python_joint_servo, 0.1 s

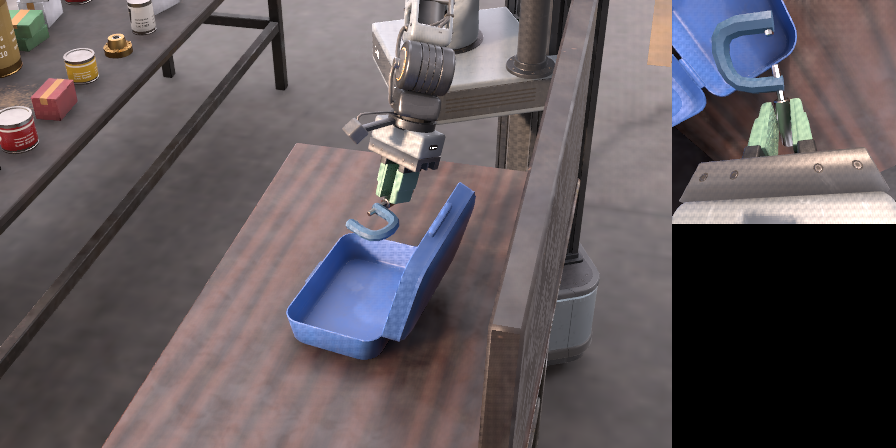R joints -71 42 84 -20 39 52, 287 538 93, 29 20 -94, 55 -84 0, 17. Torso joints 366. Camera 568 1727 923, -13 -80 -59, -98 19 -4
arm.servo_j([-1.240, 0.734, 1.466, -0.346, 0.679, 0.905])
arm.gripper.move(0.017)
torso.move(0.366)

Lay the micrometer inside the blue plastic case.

arm.servo_j([-1.206, 0.887, 1.203, -0.274, 0.744, 0.709])
arm.gripper.move(0.011)
